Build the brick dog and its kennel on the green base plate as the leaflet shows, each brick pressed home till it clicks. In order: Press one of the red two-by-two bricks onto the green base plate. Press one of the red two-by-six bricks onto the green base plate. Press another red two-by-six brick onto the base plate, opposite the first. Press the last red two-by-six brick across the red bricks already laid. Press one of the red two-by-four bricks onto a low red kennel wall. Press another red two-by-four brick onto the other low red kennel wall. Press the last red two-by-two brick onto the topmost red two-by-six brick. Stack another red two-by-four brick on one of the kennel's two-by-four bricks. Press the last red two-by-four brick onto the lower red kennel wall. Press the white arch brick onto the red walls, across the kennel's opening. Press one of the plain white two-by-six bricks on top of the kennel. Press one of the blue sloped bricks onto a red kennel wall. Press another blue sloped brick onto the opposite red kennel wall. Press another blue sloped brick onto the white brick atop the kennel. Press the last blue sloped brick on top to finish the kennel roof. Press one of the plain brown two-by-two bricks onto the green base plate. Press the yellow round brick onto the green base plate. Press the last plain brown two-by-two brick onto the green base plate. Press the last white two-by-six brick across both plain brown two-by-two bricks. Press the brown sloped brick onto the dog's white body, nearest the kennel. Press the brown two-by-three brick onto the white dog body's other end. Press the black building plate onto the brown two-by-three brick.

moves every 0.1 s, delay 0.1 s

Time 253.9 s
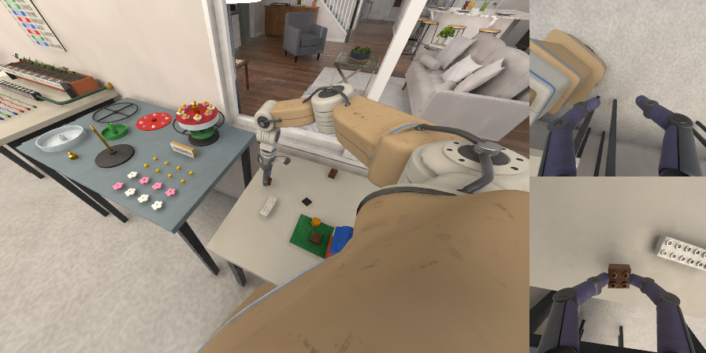C548 R504648379500600500476500403024t500481645i500522646e541552352 L393628223500600500400500508051t500534646i500467646e374536179 E458548

R509498488
hold
R501499498
hold
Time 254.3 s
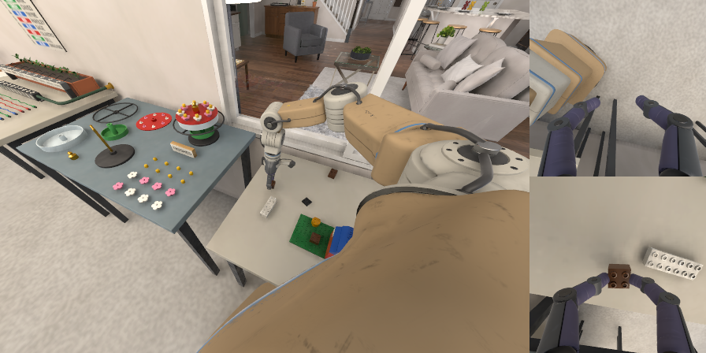C548 R507648375500600500476500403024t500481645i500522646e548552353 L393628223500600500400500508051t500534646i500467646e374536180 E458548

hold
B502505492
B505513478
R499498499 B507521463
B510528451
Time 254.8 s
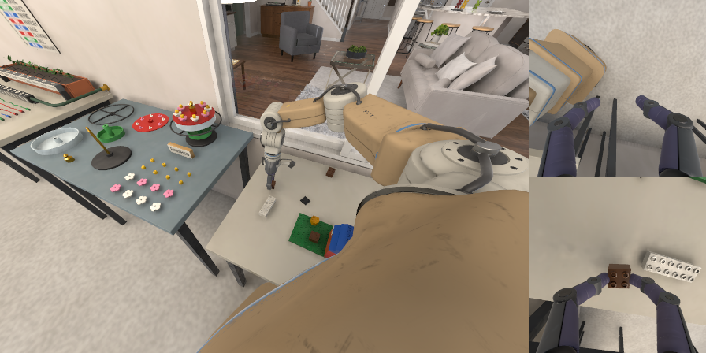C548 R506648375500600500476499403024t500481645i500522646e547552352 L393627223500600499400500508051t500534646i500467646e371536180 E458548

B513534440
B515538433
B515540430
B515539430
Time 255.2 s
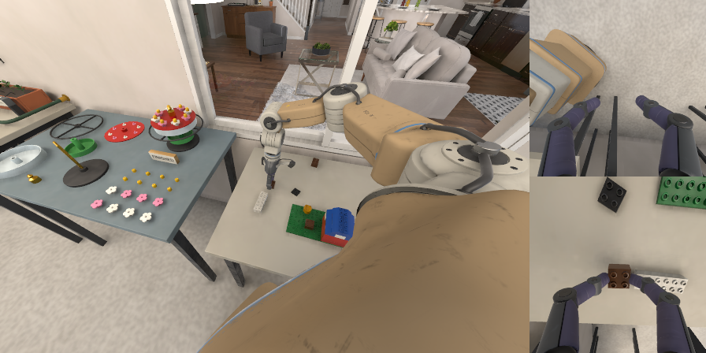C548 R506648376500600500476500403024t500481645i500522646e547552353 L393628224500600499400500508051t500534646i500467646e374536180 E458548

B514536436
B512533443
B509525456
B506517470
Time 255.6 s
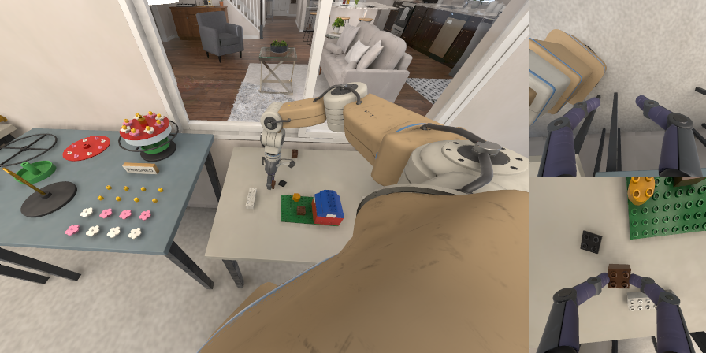C548 R507648375500600500476500403024t500481645i500522646e548552353 L393628223501600499400501508051t500534646i500467646e374536180 E458548

B503509485
hold
hold
hold
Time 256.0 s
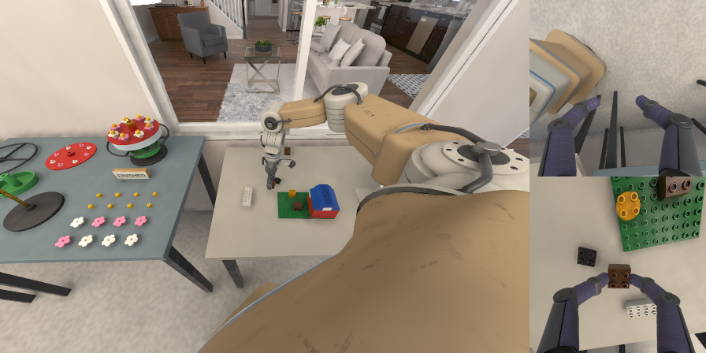C548 R507648375500600500476500403024t500481645i500522646e549552353 L393628223500600499400501508051t500534646i500467646e374536180 E458548

hold
R503498492500498500500
R507498483500496500500
R511498476500494500500
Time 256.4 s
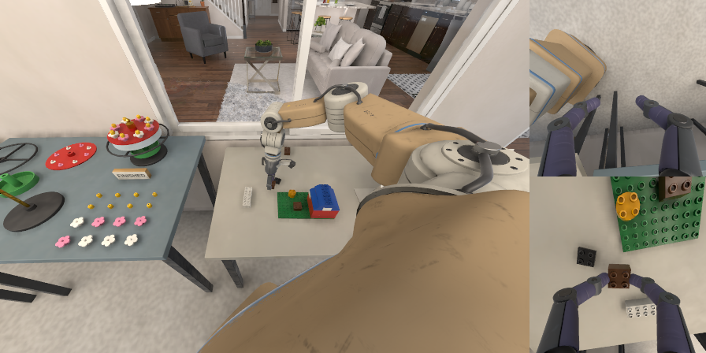C548 R507648374500600500477500403024t500481645i500522646e549551353 L393628223500600499400500508051t500534646i500467646e374536179 E458548

R513498472500492500500
R514499468500492500500
R514499467500492500500
R512499471499492500500
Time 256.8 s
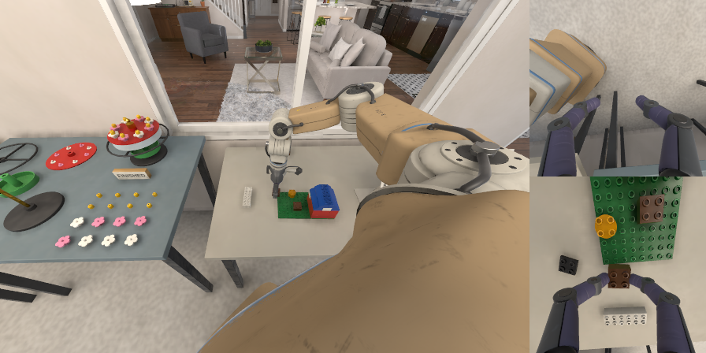C548 R512647363500600500487500401024t500481645i500522646e558551353 L393628223500600500400500508051t500534646i500467646e374536180 E458548

R510500477499493500500
R507504484500495500500
R504506490500497500500
R502504495499498500500
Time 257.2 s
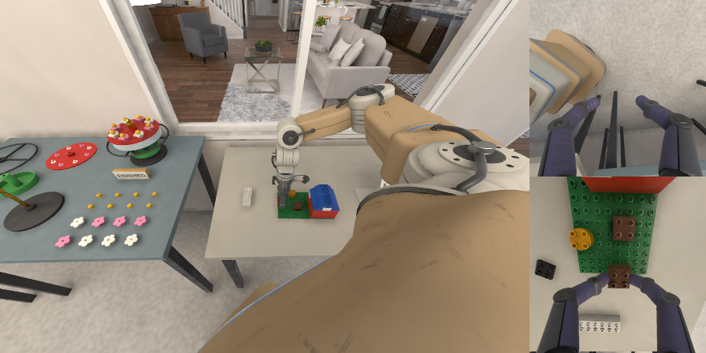C548 R516648352500600501498501400024t500481645i500522646e563552352 L393628223500600500400500508051t500534646i500467646e374536180 E458548

hold
hold
hold
R501503501
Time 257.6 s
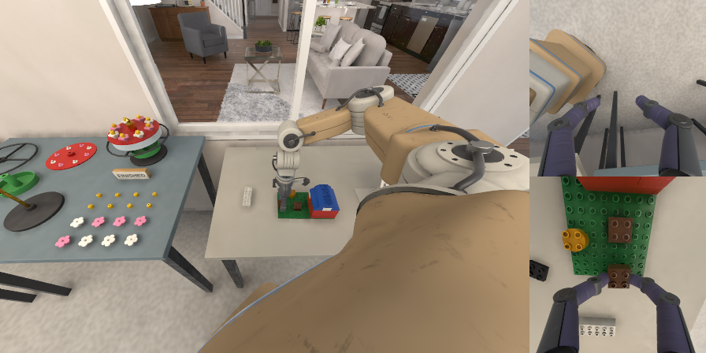C548 R517650351500600500499500400024t500481645i500522646e563553352 L393628223500600499400500508051t500534646i500467646e374536180 E458548

R501507501499501500500
R501506500
R500503500
R500502500
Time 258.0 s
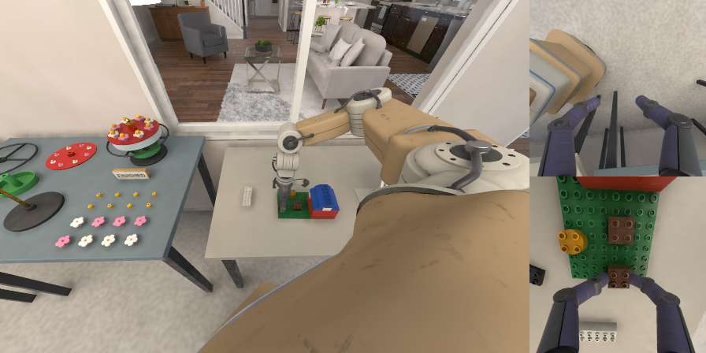C548 R517652352500600498498498400024t500481645i500522646e562554351 L393628223500600499400500508051t500534646i500467646e374536180 E458548

R501502499t500528487i500458476
hold
hold
R501500498
R501500497
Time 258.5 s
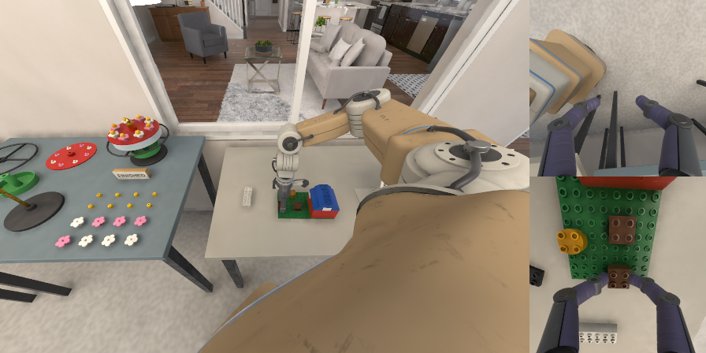C548 R517653352500600499498499400024t500481645i500522646e562555352 L393628223500600500400500508051t500534646i500467646e374536180 E458548

hold
hold
hold
R501503498
R502506498
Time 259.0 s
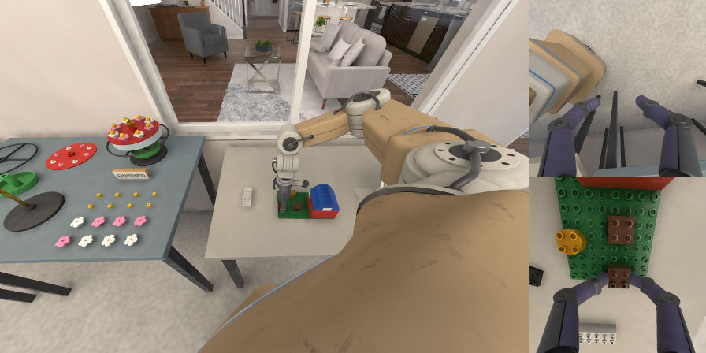C548 R517653351500600499498499400024t500481645i500522646e562555351 L393628223500600499400500508051t500534646i500467646e374536180 E458548

R502505498
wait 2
R501500499t500515494i500477491
R501498500t500499500i500499500
R501498500t500498500i500502500
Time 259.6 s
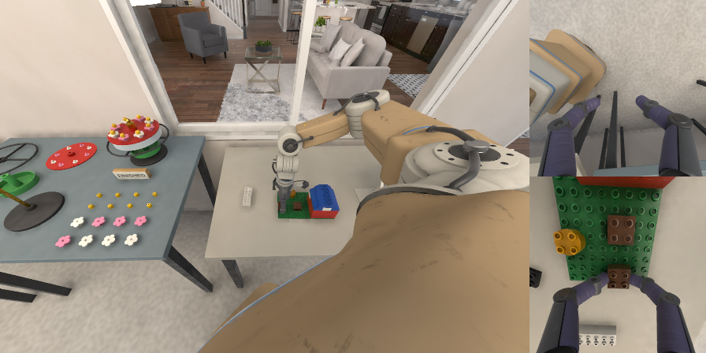C548 R517654352500600499498499400024t500481645i500522645e562555352 L393628224500600500400500508051t500534646i500467646e374536180 E458548

R501496500t500496500i500503500
R500489499t500492500i500506500
R499482500500498500500t500491500i500507500
R492481502500490500500t500494501i500504501
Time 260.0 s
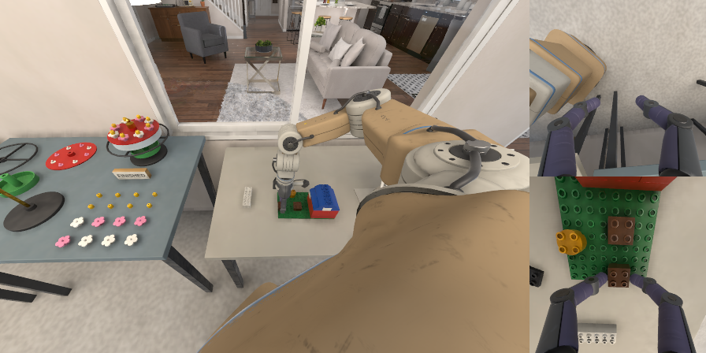C548 R517652351500600499498499400033t500476645i500526646e562554351 L393628223500600499400500508051t500534646i500467646e374536180 E458548

R483484505500481500500e482491504
R478488507500474500500e475492504
R477492507500471499500e472494503
R476494507501469500500e472496502
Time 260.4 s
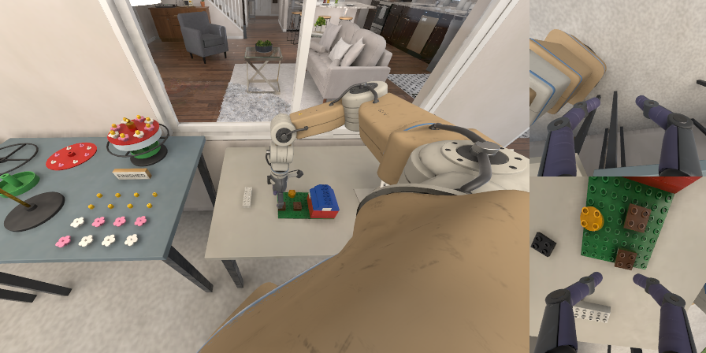C548 R511646354500600498524498403044t500470646i500530647e557551353 L393628223500600499400500508051t500534646i500467646e374536180 E458548

R475495507501470500500e472495501
R476496508501470500500
R476497508501470501500
R475497508500469501500
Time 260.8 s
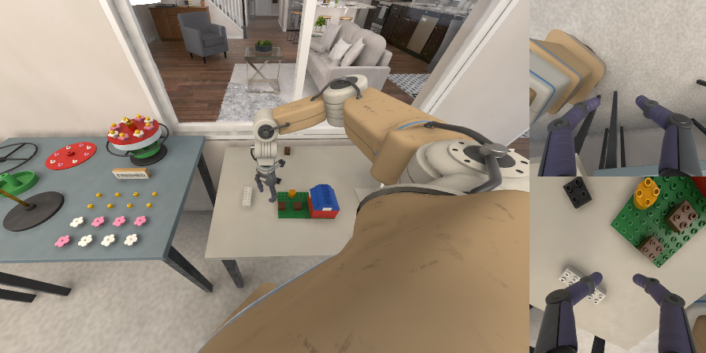C548 R500644357501600499565499424044t500470646i500530647e545548353 L393627223500600500400500508051t500534646i500467646e374536179 E458548

R476497507500470500500
R476497507501470500500
R477497507501470501500
R479497507500473501500
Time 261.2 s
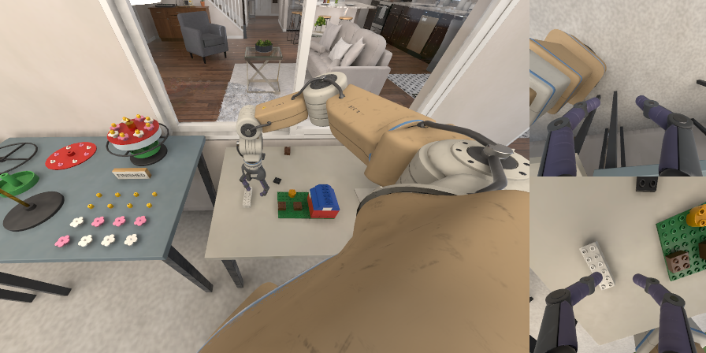C548 R489643361501600499592499461044t500470646i500530647e534546352 L393627223500600500400500508051t500534646i500467646e374536179 E458548

R481497506500476501500
R490498503501486501500
hold
R501499500
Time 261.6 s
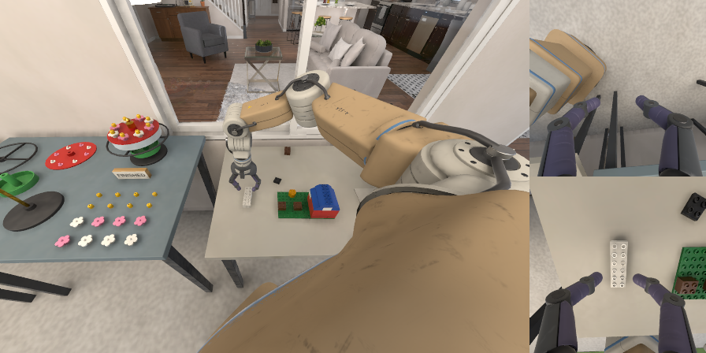C548 R481643364500600500600500494044t500470646i500530647e526545349 L393627223500600500400500508051t500534646i500467646e374536179 E458548

hold
R501499499500500500500
R501500499t500499500i500501500
R502507499
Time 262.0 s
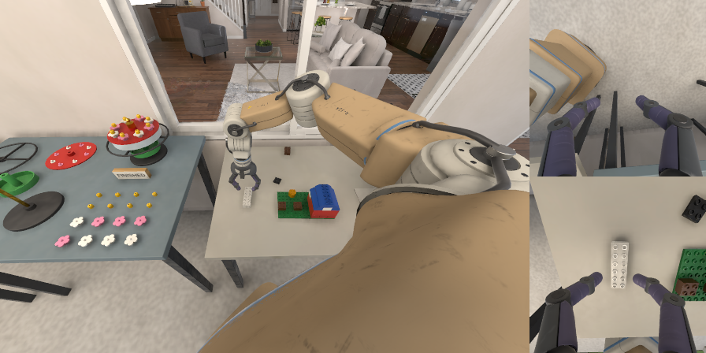C548 R481643364500600500600500494044t500470646i500530647e525545349 L393627223500600500400500508051t500534646i500467646e374536179 E458548

R502515498
R503521498500499500500
R503523499
R502519499
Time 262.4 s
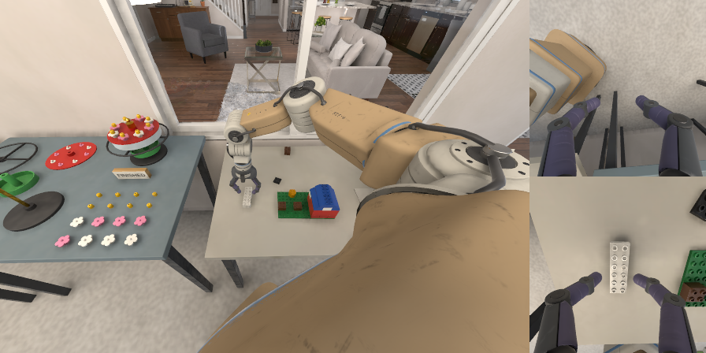C548 R481647363500600500600500495045t500469646i500530647e524549348 L393627223500600500400500508051t500534646i500467646e374536179 E458548

R501512498t500506500i500495500
R502506498
Ri500495500
R501498500t500506500i500495500
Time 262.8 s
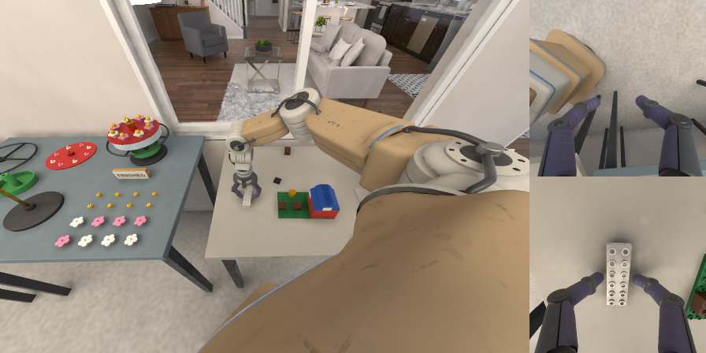C548 R481655363501600500600499495041t500471646i500529647e523554347 L393627223500600500400500508051t500534646i500467646e374536179 E458548

Rt500506500i500495500
Rt500506500i500495500
Rt500501499i500498499
Rt500512495i500482493
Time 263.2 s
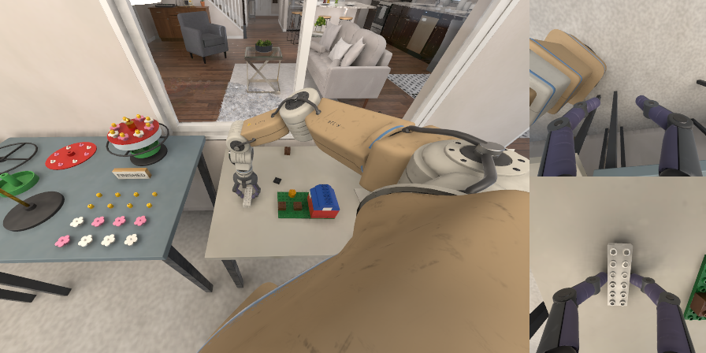C548 R481655363500600500600500495029t500478647i500524647e523553347 L393627223500600500400500508051t500534646i500467646e374536179 E458548

Rt500523490i500466484
Rt500531484i500457475
R501497499i500458477
R502489499t500529485i500458476
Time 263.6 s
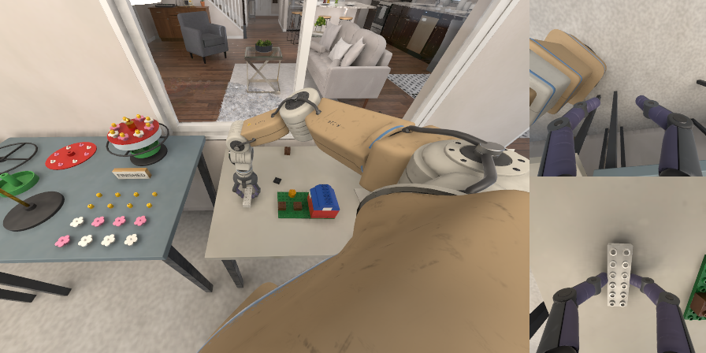C548 R481655363500600500600500495025t500480645i500522646e523553347 L393627223500600500400500508051t500534646i500467646e374536179 E458548

R504481499500501500500
R513479496500511500500
R524482493500521500500
R531487491500528500500
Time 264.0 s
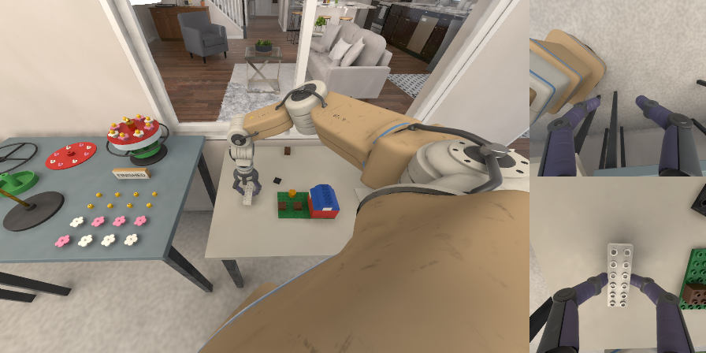C548 R484649363500600500599500488024t500481645i500522646e528549349 L393627223500600500400501508051t500534646i500467646e374536179 E458548

R533491490499531500500
R533493490499532500500
R534495490499533500500e532499503
R534496491499533499500e530499501
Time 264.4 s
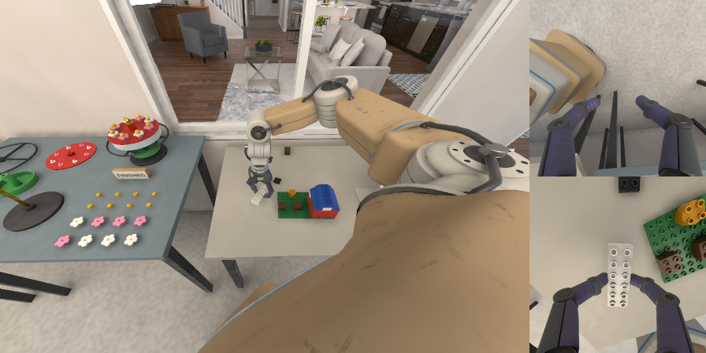C548 R497645359500600501584500446024t500481645i500522646e544548353 L393627223500600500400500508051t500534646i500467646e374536179 E458548

R533496491500533499500e528499500
R534496490500533500500
R533496490499532500500
R532498491499531500500
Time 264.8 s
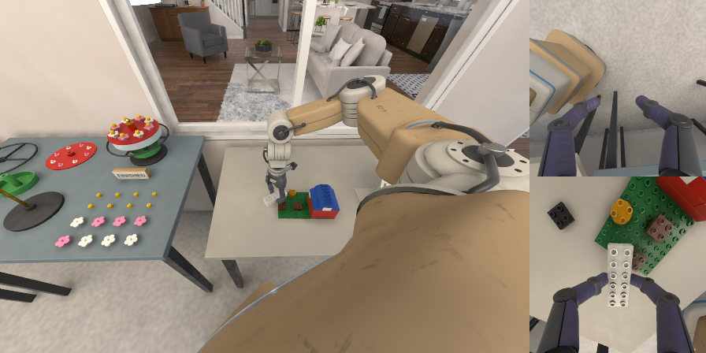C548 R512644355500600501547501412024t500481645i500522646e558548353 L393627223500600499400501508051t500534646i500467646e374536180 E458548

R529499491500529500500
R522502493500524500500
R513504496499516500500
R506503498499508499500
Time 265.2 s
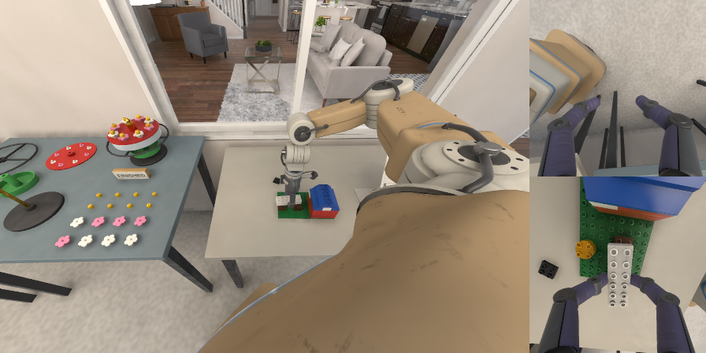C548 R523644352500600501510501400024t500481645i500522646e570549351 L393627223500600500400500508051t500534646i500467646e374536180 E458548

hold
R500499499500500500500
hold
hold
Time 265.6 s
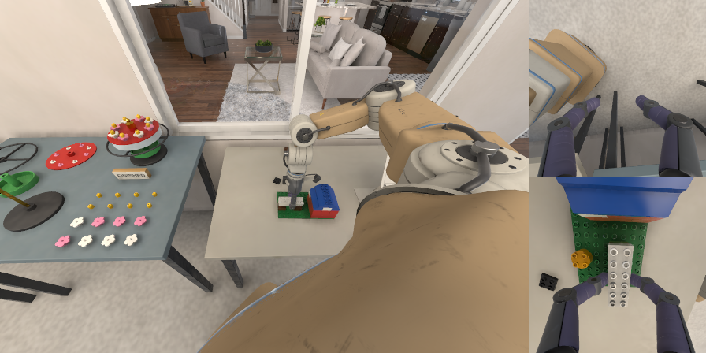C548 R525645351501600500499500400024t500481645i500522646e571549350 L393627223500600499400500508051t500534646i500467646e374536180 E458548

R500503500
R500507501500501500500
R500506501
R500504500500500500500
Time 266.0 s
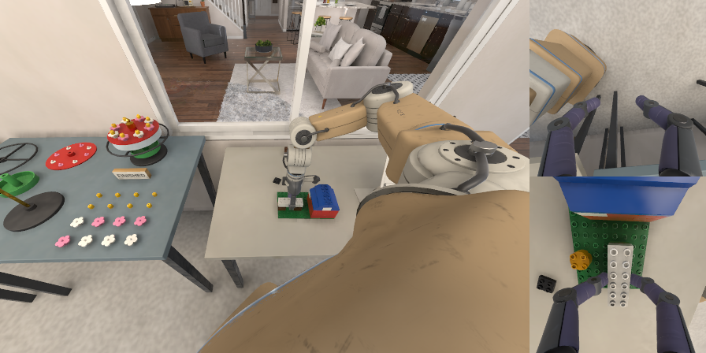C548 R525647351501600499498499400024t500481645i500522646e571550350 L393627223500600499400500508051t500534646i500467646e374536180 E458548

R500502499
R500501499
hold
hold
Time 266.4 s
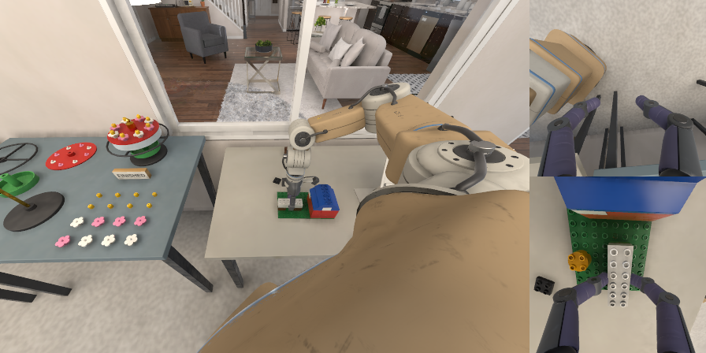C548 R525649352501600499498499400024t500481645i500522646e570551351 L393627223500600500400500508051t500534646i500467646e374536180 E458548

R501502499
R501506499
R501508499
R501509498
R501509498
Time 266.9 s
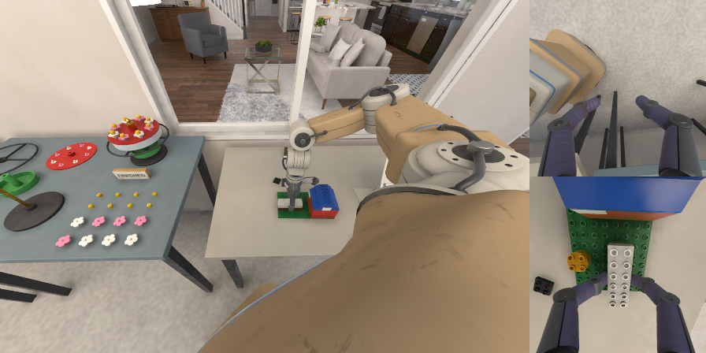C548 R525650352500600500498500400024t500481645i500522645e570552351 L393628224500600500400500508051t500534646i500467646e374536180 E458548

hold
hold
R501502499t500515495i500477492
R501498499t500501500i500499500
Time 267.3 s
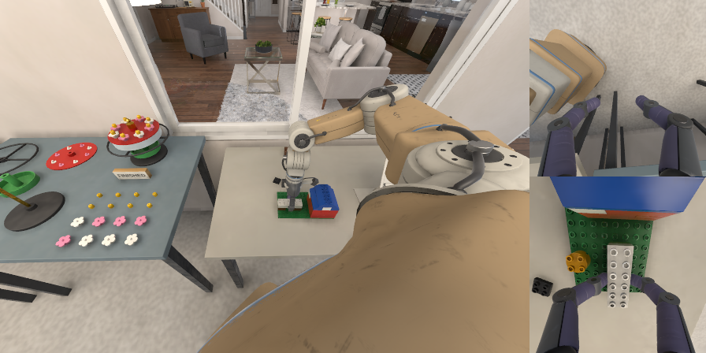C548 R525650352501600500498500400024t500481645i500522645e569552351 L393628224500600500400500508051t500534646i500467646e374536180 E458548

R501497500t500498500i500502500
R501496499t500496500i500503500
R501489499t500493500i500505500
R500479499500502500500t500491500i500506500
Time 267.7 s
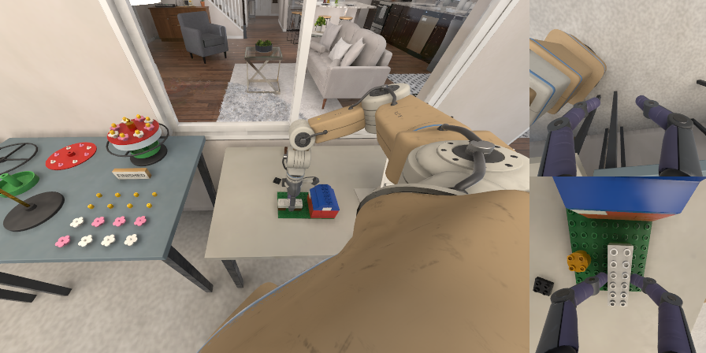C548 R525649351501600499498499400031t500477645i500525646e570551350 L393627223500600499400500508051t500534646i500467646e374536180 E458548

R500470499500510500500t500494501i500504501
R503465499500520500500
R511464498500527500500e514481497
R520466497500531500500e519475495
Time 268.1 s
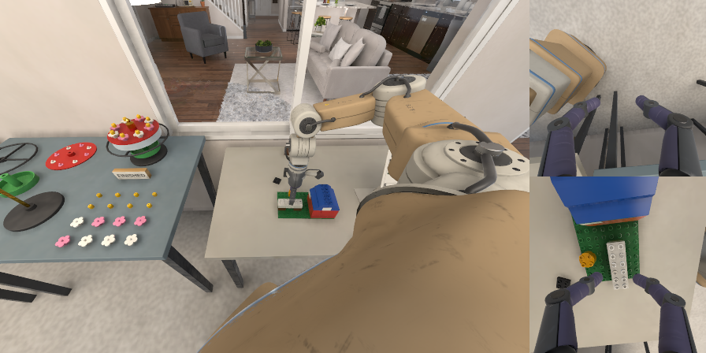C548 R526636351500600500477500403043t500470646i500530647e573547350 L393627223500600499400500508051t500534646i500467646e374536180 E458548

R530475496499532500500e527483490
R537483495499532500500e535493484
R541490495499532500500
R542495495499532499500
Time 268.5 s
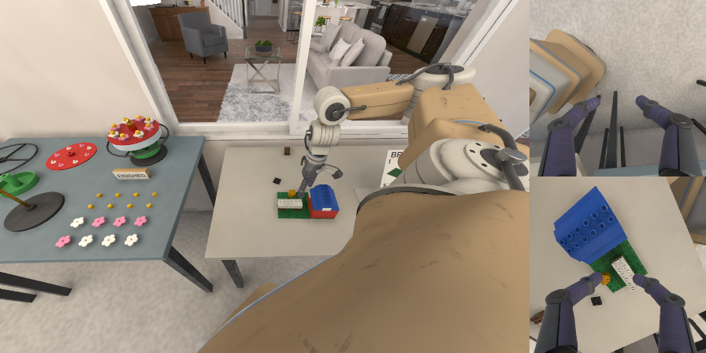C548 R539626350499600500434499425043t500470646i500530647e586540345 L393628223500600499400500508051t500534646i500467646e374536180 E458548

R541497495500531499500
R542498495500532499500
R541499495500531500500
R541499494500531500500
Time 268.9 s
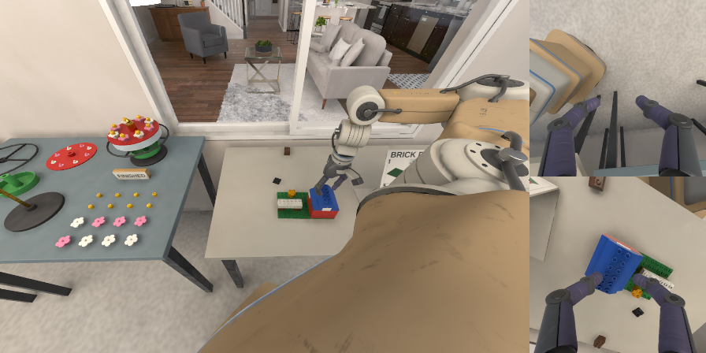C548 R557626348500600499407499464043t500470646i500530647e602541332 L393628224500600499400500508051t500534646i500467646e373536180 E458548

R541499493500531500500
R541499491500531499500
R539499485500532499500e516471470 Le499500501
R532499479500532499500e512461473
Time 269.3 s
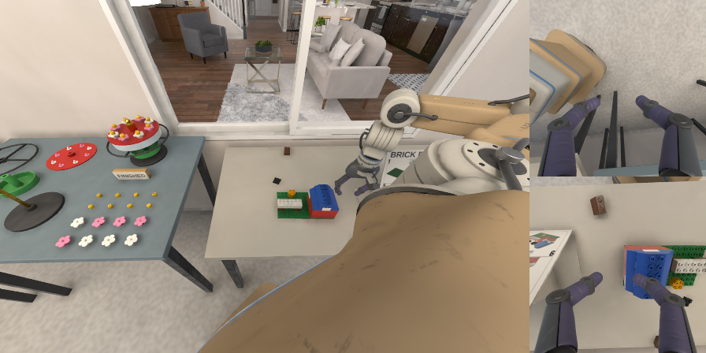C548 R575626345499600500401499511043t500470646i500530647e614542317 L393628224500600499400500508051t500534646i500467646e373536180 E458548

R512498472500533499500e506475482
R490498468501532500500
R480503466500531500500
R480509466500532500500
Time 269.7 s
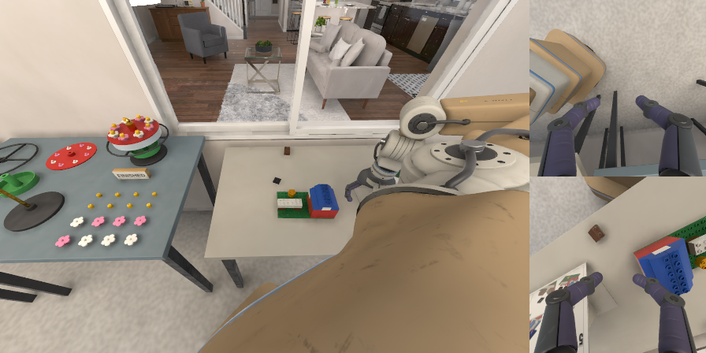C548 R578625333500600501418500557043t500470646i500530647e617531308 L392627224500600500400500508051t500534646i500467646e373536180 E458548

R492516468500532501500e498496504
R506523472500531501500e501495497
R516525478499530501500e504500490
R521524484500528501500e505503486
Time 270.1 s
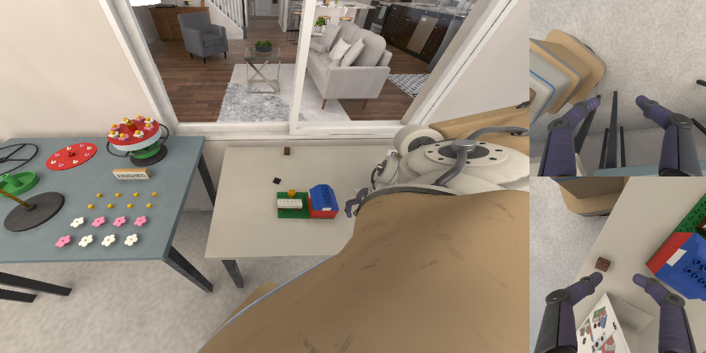C548 R576634320501600500453500588043t500470646i500530647e617530310 L393628224500600499400500508051t500534646i500467646e373537180 E458548

R519520488500524500500e506504486
R515515490500518500500e504504490
R509508494500510500500e502501495
hold
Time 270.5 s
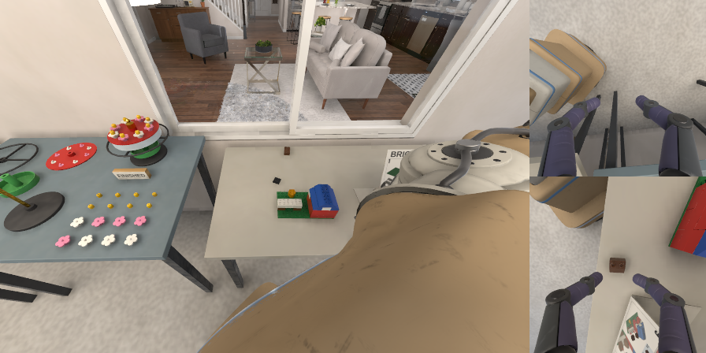C548 R583643316501600500484500599043t500470646i500530647e619531305 L392627224500600500400500508051t500534646i500467646e373536180 E458548

hold
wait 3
R499499499
hold
hold
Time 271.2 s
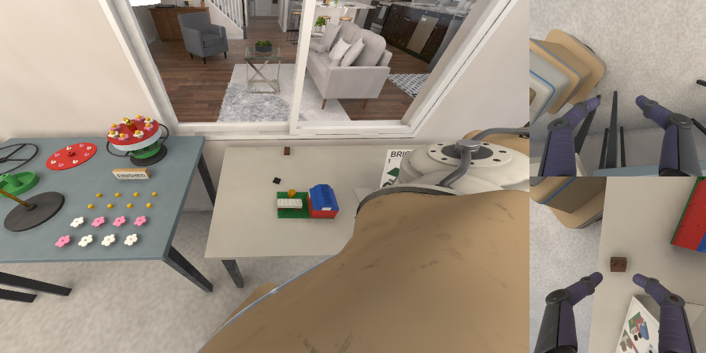C548 R583643316501600500484500599043t500470646i500530647e619531305 L392627224500600499400500508051t500534646i500467646e373536180 E458548

hold
R501507499t500499500i500501500
R501516500
R501522500500500501500
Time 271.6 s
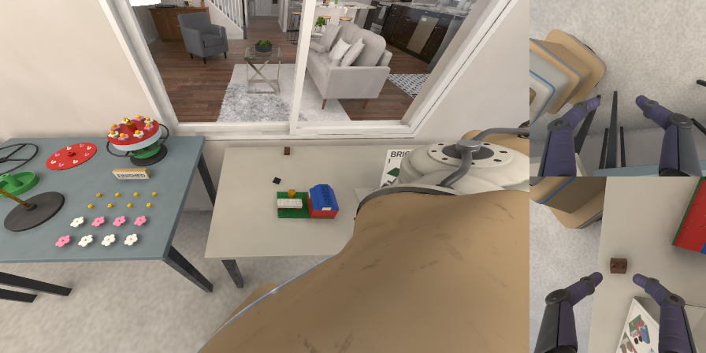C548 R583645316501600500484500599044t500470646i500530647e619532306 L393627224500600500400500508051t500534646i500467646e373536180 E458548

R502523500
R502519500e493508517
R501512500501500500500t500505500i500495500e492505517
R501506499
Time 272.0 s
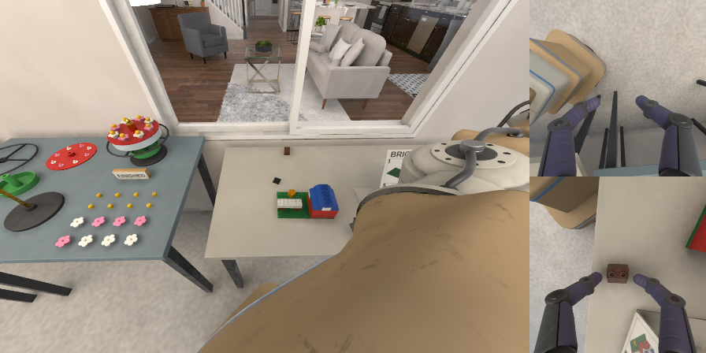C548 R584654316500600500484500599045t500469646i500530647e616537313 L392627224500600500400500508051t500534646i500467646e373536180 E458548

Rt500505500i500495500
Rt500505500i500495500
Rt500505500i500495500
Rt500505500i500495500
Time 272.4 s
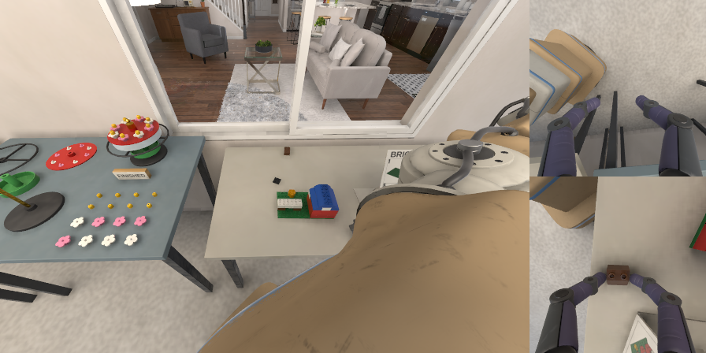C548 R584656316500600500484500599032t500476646i500524647e615538315 L393628224500600499400500508051t500534646i500467646e373537180 E458548

Rt500502500i500498500
Rt500511496i500483494
Rt500522490i500468485
Rt500530484i500457475
R500497499t500529485
R500489499t500529486
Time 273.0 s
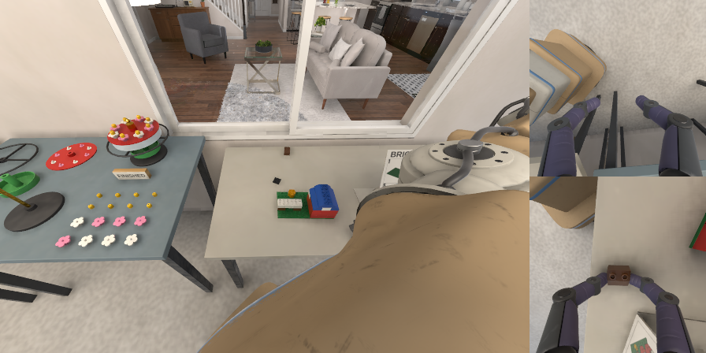C548 R584656316500600500484500599025t500480645i500521646e615538315 L392628224500600499400500508051t500534646i500467646e373537180 E458548

R500480499500498500500i500457475e504484491
R500471499500489500500
R500466499500480500500
R501463499500473500500
